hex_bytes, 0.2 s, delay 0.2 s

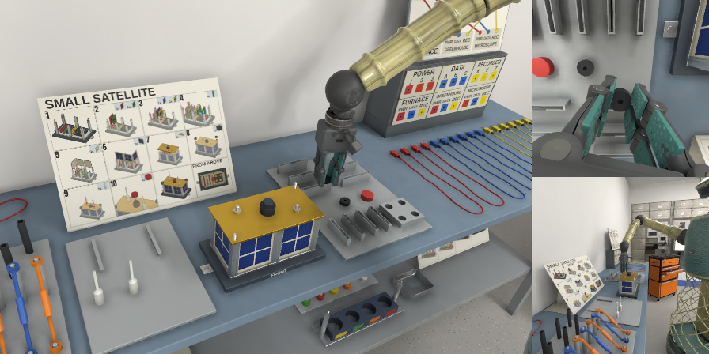R 207 616 901, -1 100 0, -98 -1 -21, 23. Camera 1518, 5 57 82, 100 -9 0

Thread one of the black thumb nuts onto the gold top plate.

85D86B5FA7FC81573BFFF
